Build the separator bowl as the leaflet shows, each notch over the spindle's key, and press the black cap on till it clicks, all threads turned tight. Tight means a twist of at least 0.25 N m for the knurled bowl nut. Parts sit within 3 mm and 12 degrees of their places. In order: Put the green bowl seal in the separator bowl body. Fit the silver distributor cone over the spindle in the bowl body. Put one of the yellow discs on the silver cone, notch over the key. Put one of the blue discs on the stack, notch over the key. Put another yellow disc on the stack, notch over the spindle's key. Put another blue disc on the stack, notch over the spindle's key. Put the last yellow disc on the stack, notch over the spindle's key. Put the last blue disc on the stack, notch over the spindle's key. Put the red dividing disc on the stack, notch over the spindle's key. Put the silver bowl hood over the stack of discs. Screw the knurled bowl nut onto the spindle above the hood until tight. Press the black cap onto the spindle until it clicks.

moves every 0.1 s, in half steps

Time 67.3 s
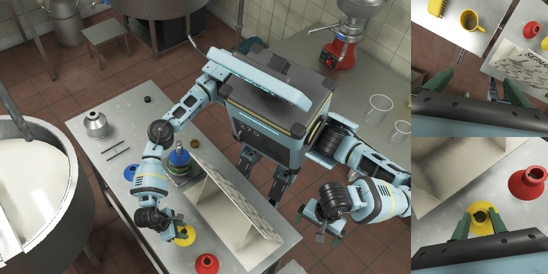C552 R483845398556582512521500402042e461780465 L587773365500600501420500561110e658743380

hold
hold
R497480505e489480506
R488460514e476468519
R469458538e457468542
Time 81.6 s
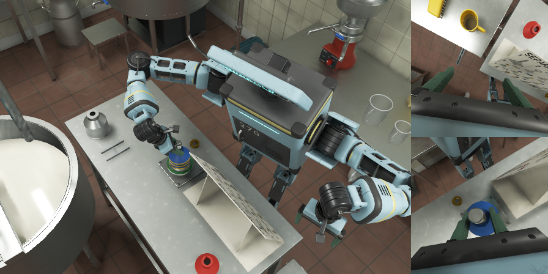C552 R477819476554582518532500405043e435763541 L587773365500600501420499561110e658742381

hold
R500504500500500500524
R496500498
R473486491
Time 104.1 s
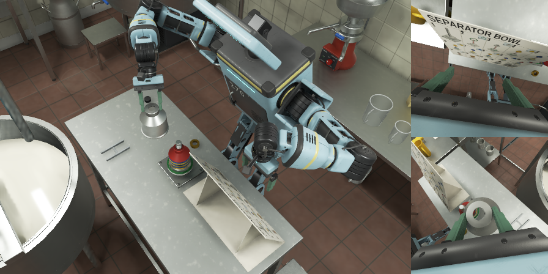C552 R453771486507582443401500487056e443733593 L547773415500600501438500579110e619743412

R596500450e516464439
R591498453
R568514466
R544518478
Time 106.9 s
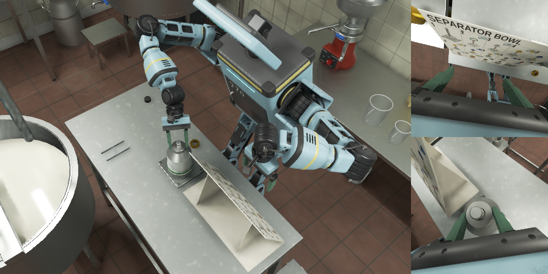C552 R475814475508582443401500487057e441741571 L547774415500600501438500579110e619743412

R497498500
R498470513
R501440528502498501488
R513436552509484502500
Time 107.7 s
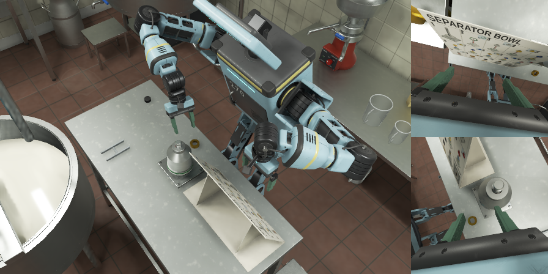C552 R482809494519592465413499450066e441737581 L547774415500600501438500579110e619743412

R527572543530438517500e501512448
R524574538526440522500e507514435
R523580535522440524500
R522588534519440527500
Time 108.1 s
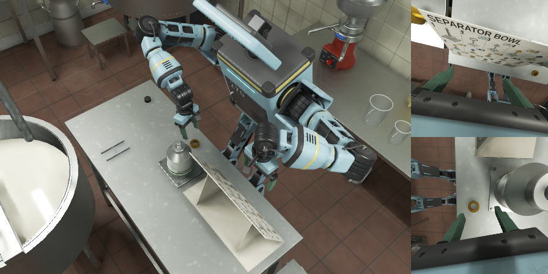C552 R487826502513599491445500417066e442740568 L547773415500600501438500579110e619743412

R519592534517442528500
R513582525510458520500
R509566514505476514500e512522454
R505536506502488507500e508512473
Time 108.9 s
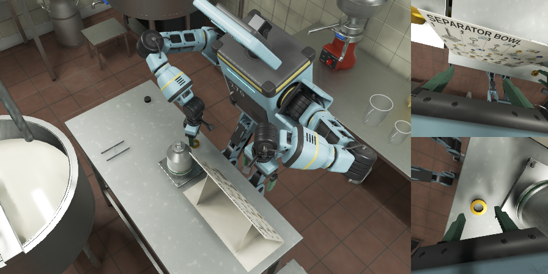C552 R490842507500600500471500404066e446746553 L547774415500600501438500579110e619742412

hold
R502518501
R502536504
R502542504
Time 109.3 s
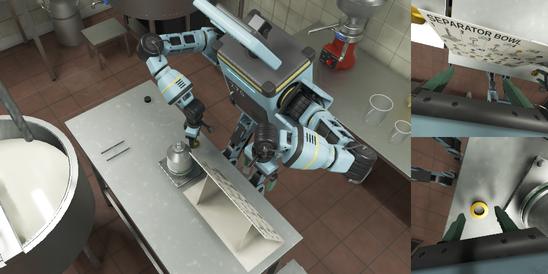C552 R491847507500600501470500405066e446749552 L547774415500600501438500579110e619743412

R502536501
R501526498498500499500
R500514500
R499506502
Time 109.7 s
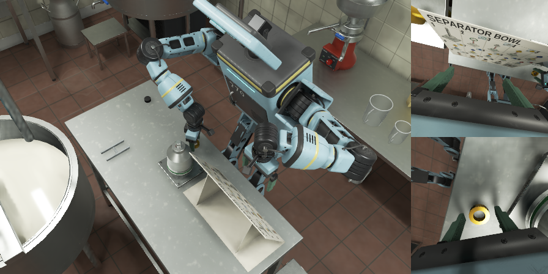C552 R491852507500600500470500404066e445753551 L547773415500600501438500579110e619743412

hold
R500500500
R500500500500500500464
hold
R500500500
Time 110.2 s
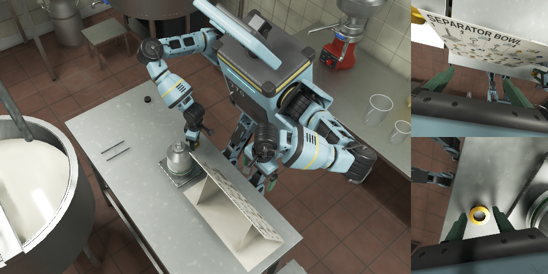C552 R491852507500600500470500404051e445753551 L547773415500600501438499579110e619743412

hold
hold
hold
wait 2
R498476499500498500500
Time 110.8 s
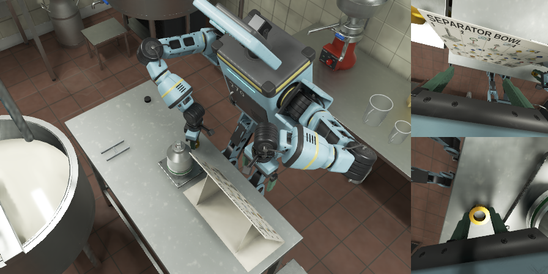C552 R491852507500600500471500404042e445753551 L547774415500600501438500579110e619743412

R498448496500492500500
R492420484500474500500e504446518
R488402473500458500500e507440520
R484394465500446500500e509444522
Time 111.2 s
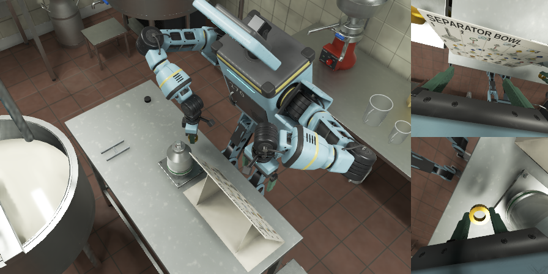C552 R489834503500600500493500400042e446743555 L547773415500600501438499579110e619743411

R482396464500438500500e507456520
R484404465500436500500e509468512
R484410465500436500500e510472507
R480408460500436500500
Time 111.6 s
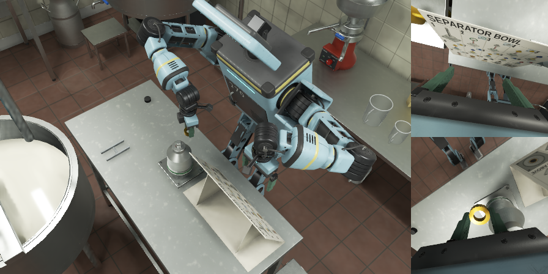C552 R485812495500600500540500408042e448735558 L547773415500600501438499579110e619743412

R476414452500436500500
R468434433500440500500
R460452417500444500500
R462486424500458500500e517516450
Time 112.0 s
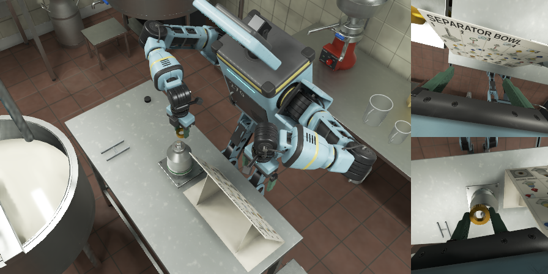C552 R477799480501600501575500433042e450735553 L547774415500600501438500579110e619743412

R472512444499474502500
R486516472
R496506492
hold
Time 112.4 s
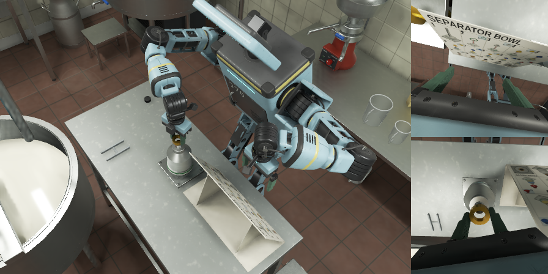C552 R474802475500600500579500439042e452737548 L547773415500600501438500579110e619743412

hold
hold
R499506502
R500514503
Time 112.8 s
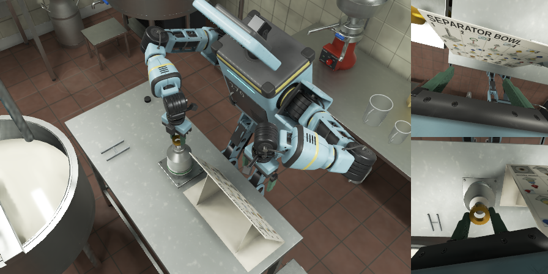C552 R474803475500600500579500439042e452738548 L547773415500600501438499579110e619743411

R500518503
R500518503
R500520500
R500522500
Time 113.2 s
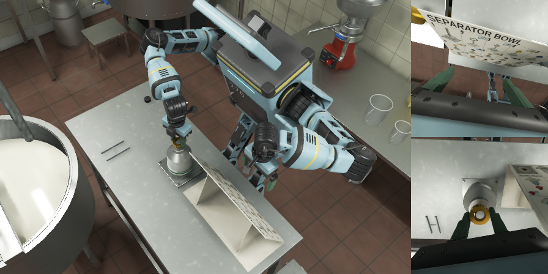C552 R475807475500600500579500439042e451740547 L547773415500600501438499579110e619743411

R500518500
R497514500
hold
hold
hold
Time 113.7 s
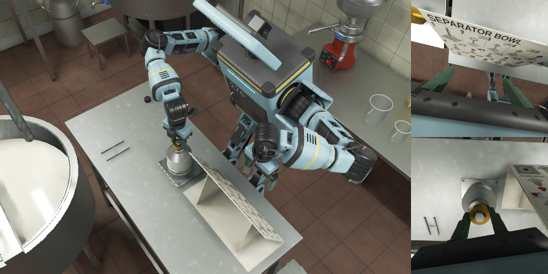C552 R475809475500600500579500439042e451741547 L547773415500600501438499579110e619743412

R497504500500504500500
R497502500500528500500
R497502500500556500500
R497502500500572500500
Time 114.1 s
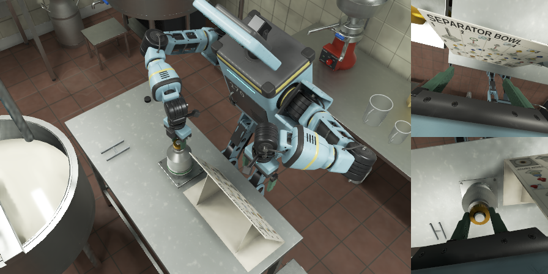C552 R475809475500600500565500424042e451740547 L547774415500600501438499579110e619743411

R497502500500578500500
R496502502500582500500
R496502502500582500500
R496502502500582500500
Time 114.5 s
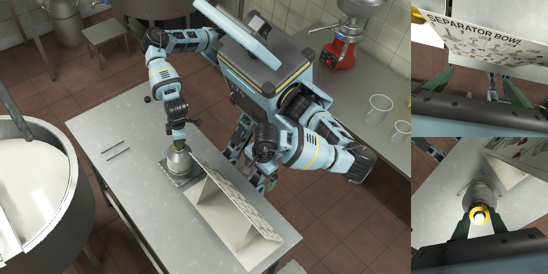C552 R475809475500600500512500401042e452738547 L547774415500600501438499579110e619743412

R496502502500582500500
R496502502500582500500
R496502502502582501500
R496502502502582501500
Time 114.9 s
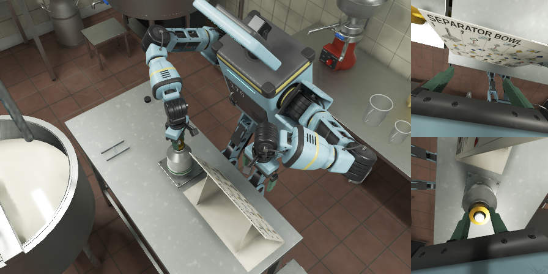C552 R475809475500600500453500412042e454735547 L547773415500600501438499579110e619743411

R496502502502582501500
R495502504502582501500
R495502504502582501500
R495502504503582500500
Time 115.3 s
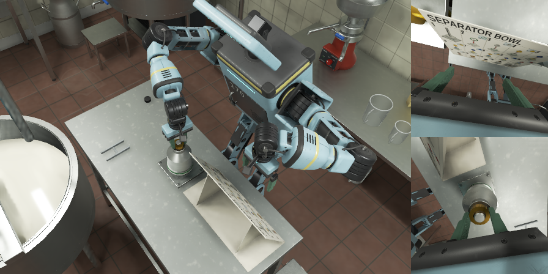C552 R475809475500600499411500454042e455732546 L547774415500600501438499579110e619743411

R495504504503582500500
R496502505501582498500
R496502505501582498500
R498504503501582498500
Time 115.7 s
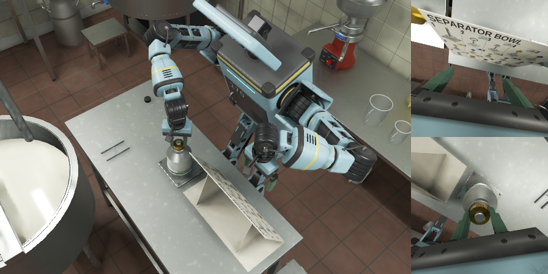C552 R475809475500600499401500513042e458729546 L547774415500600501438499579110e619743411

R498502503501582498500
R498502503501582498500
R498502503501582498500
R498502503501582498500
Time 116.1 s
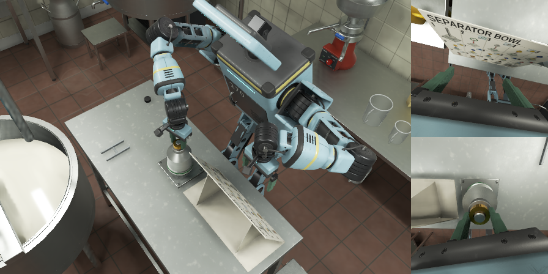C552 R475809475500600500426500567042e461725545 L547774415500600501438499579110e619743411

R498502503501582498500
R498502503501582498500
R498502503500582500500
R498502503500582500500
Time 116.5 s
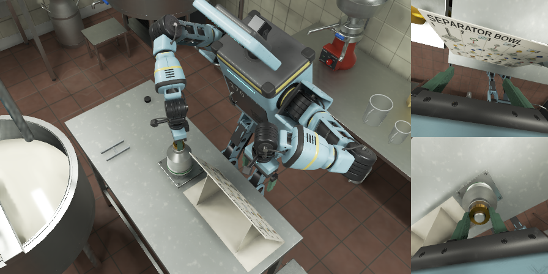C552 R475809475500600500478500597042e465721544 L547773415500600501438499579110e619743412

R498502503500582500500
R496502502500582500500
R497502500500582500500
R497504500500582500500
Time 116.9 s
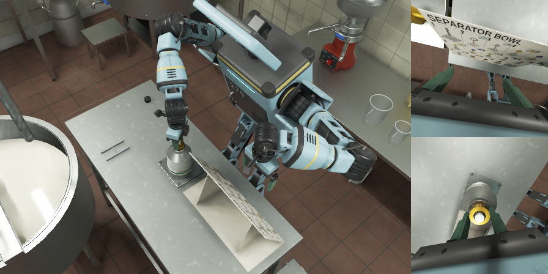C552 R475809475500600499538500593042e470717543 L547773415500600501438499579110e619743412

R497502500500570500500
R497502500502554501500
R497502500502534501500
R497502500500516500500
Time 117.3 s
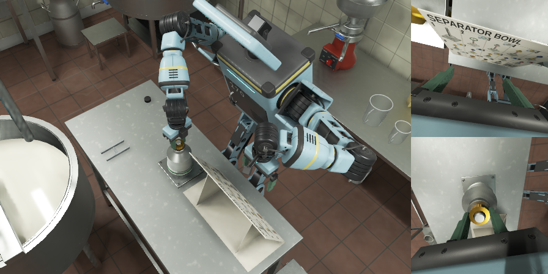C552 R475809475500600500571500571042e475714541 L547773415500600501438500579110e619743411

hold
hold
R500500500
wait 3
R500500500500500500514
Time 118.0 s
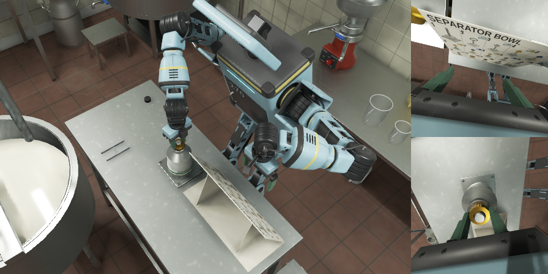C552 R475809475500600500572500569042e475714541 L547773415500600501438499579110e619743411

hold
hold
hold
R500500500500498500500
R500502500500476500500e472518507
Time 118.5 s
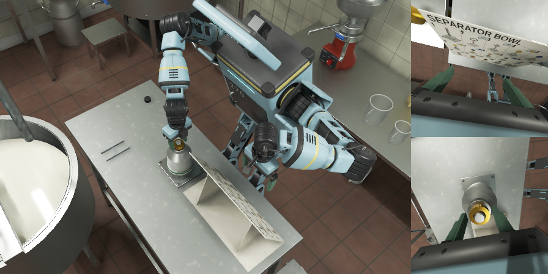C552 R475809475500600500572500570056e475714541 L547773415500600501438499579110e619743412

R497504500501448498500e444540515
R497502500501422498500e428558518
R497500500500402500500
R498498499499394502500
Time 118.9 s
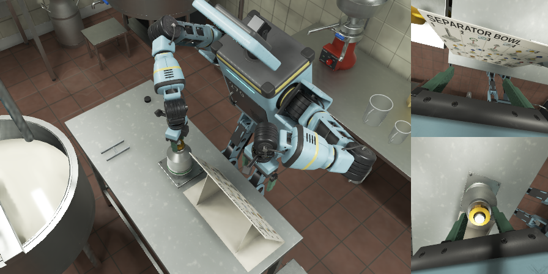C552 R474810475500600500525500597056e462723545 L547773415500600501438500579110e619743412

R503502500500392500500
R503502500500392500500
R500500500498392499500
R500500500498392499500
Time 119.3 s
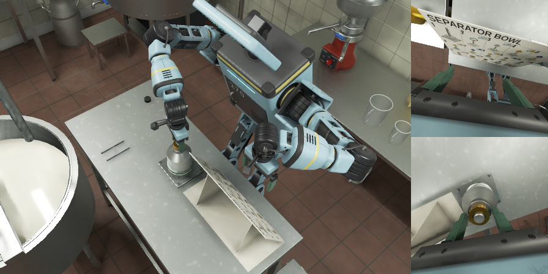C552 R475810475500600500446500584056e457730546 L547773415500600501438499579110e619743412

R500500500500392500500e485522504
R502500501500392500500
R501500498500390500500
R500502500500392500500
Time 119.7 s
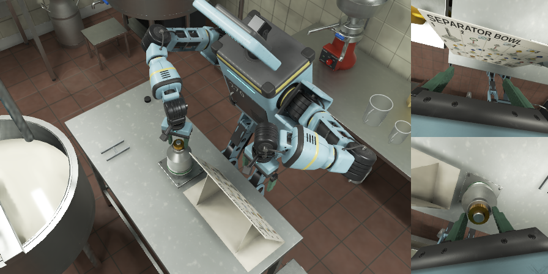C552 R475810475500600500402500518056e453736547 L547773415500600501438499579110e619743411

R500500500500392500500e490518503
R500500500498392499500
R500500500498390499500
R500502500500392500500
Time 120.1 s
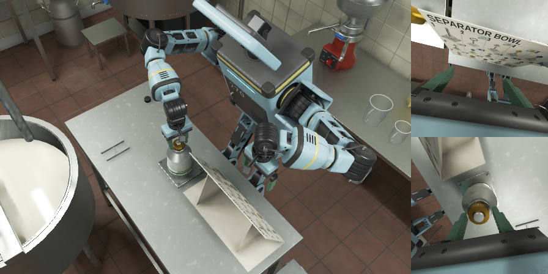C552 R475810475500600500420500440056e451741547 L547773415500600501438499579110e619743411

R500500500500392500500e494514501
R500500500500392500500
R500500500500392500500
R500500500498392499500
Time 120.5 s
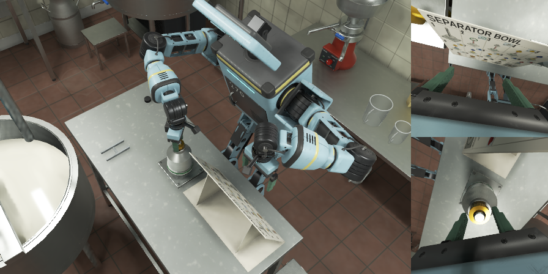C552 R475810475500600500488500401056e450745547 L547773415500600501438499579110e619743411

R500500500498392499500e496510502
R500500500500392500500
R500500500499392502500
R502502501500396500500
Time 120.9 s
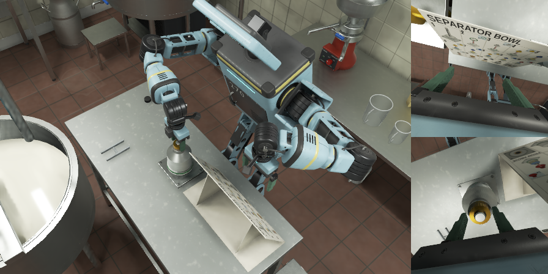C552 R474810475500600500564500423056e448748547 L547773415500600501438499579110e619743412

R500500500500406500500
R500500500500426500500
R500500500500450500500
R500500500500474500500e501498498
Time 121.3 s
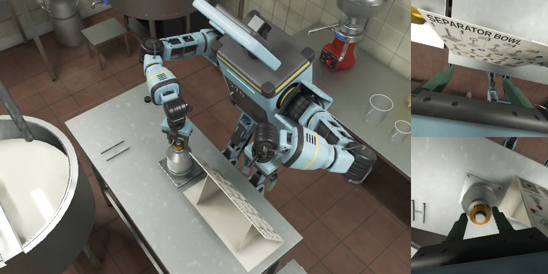C552 R475810475500600500595500470056e448751547 L547773415500600501438500579110e619743412

R500500500500490500500
hold
hold
R500500500500502500474
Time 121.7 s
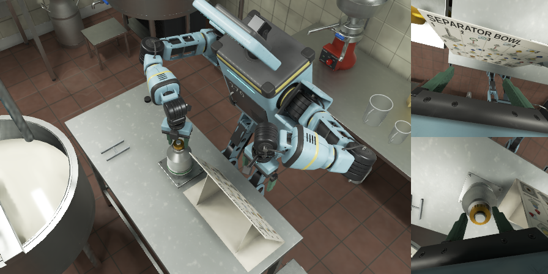C552 R475810475500600500597500474056e448750547 L547773415500600501438500579110e619743411

hold
hold
hold
R497500500500510500500
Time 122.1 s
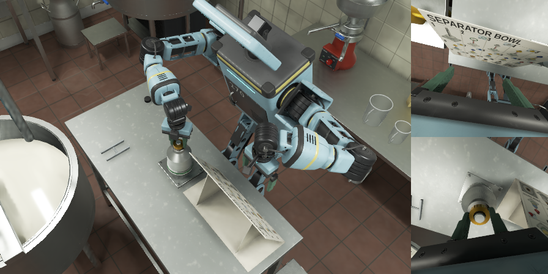C552 R475810475500600500596500474042e448750547 L547773415500600501438499579110e619743412

R497500500500538500500
R497500500500566500500
R497500500500590500500
R497500500502604501500e506480499
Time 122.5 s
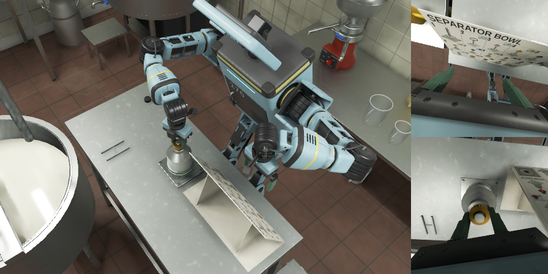C552 R475810475500600500576500435042e448749547 L547773415500600501438499579110e619743411

R497500500502610501500
R497500500502612501500
R497500500502612501500
R496500502503610500500e507478500
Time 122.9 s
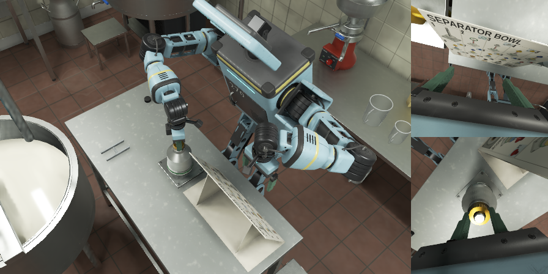C552 R475810475500600499504499400042e449746547 L547773415500600501438499579110e619743411

R496500502503610500500
R496500502503610500500
R496500502503610500500
R496500502503612500500
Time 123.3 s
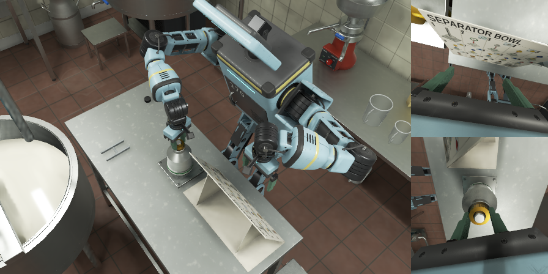C552 R475810475500600499430499429042e451741547 L547774415500600501438499579110e619743411

R496500502503612500500e510480497
R498500503501610498500
R498500503502610497500e511476498
R498500503502612497500
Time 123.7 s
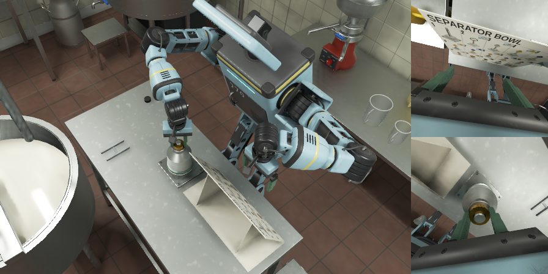C552 R475810475499600499400499502042e453737547 L547774415500600501438499579110e619743411

R498500503501612498500
R498500503501610498500
R498500503501610498500
R498500503500610497500e518472496
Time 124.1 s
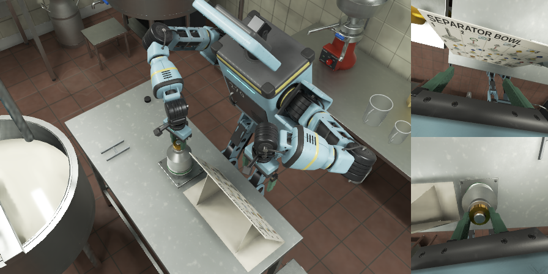C552 R475810475499600500433500575042e456732546 L547773415500600501438499579110e619743411

R498500503500612497500
R499500502500612497500
R499500502500612500500
R499500502500606500500
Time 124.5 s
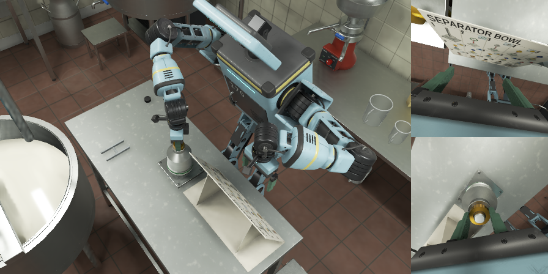C552 R475810475500600500510500600042e461726545 L547774415500600501438500579110e619743412

R497500500500598500500
R497500500500582500500
R497500500500560500500
R497500500500538500500
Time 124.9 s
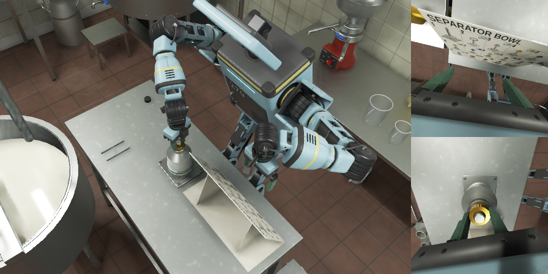C552 R475810475500600500565500576042e465721544 L547773415500600501438500579110e619743412

R497500500500518500500
hold
hold
R497500500500500500514
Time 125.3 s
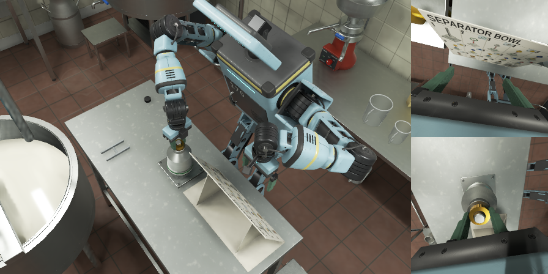C552 R475810475500600500571500571042e465721544 L547773415500600501438499579110e619743412

hold
hold
hold
R500500500500488500500
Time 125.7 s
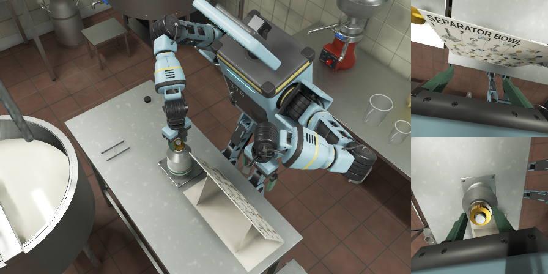C552 R474810475500600500571500571056e465721544 L547773415500600501438500579110e619743412

R500500500500462500500
R500500500500434500500
R500500500500410500500e481520506
R500500500500398500500
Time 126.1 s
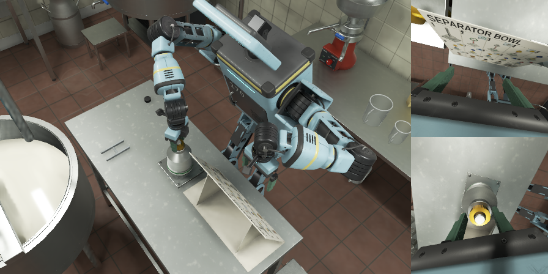C552 R474810475500600500532500595056e462724545 L547774415500600501438499579110e619743411

R502500501500392500500
R500500500500390500500
R500502500500392500500
R501500498498392499500e484522505
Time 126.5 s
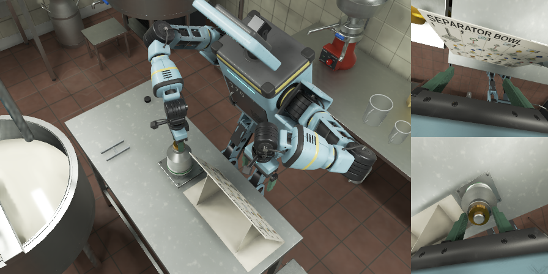C552 R475810475500600500453500588056e457731546 L547773415500600501438499579110e619743411

R500500500498392499500
R500500500500392500500
R500500500500392500500
R500500500500390500500
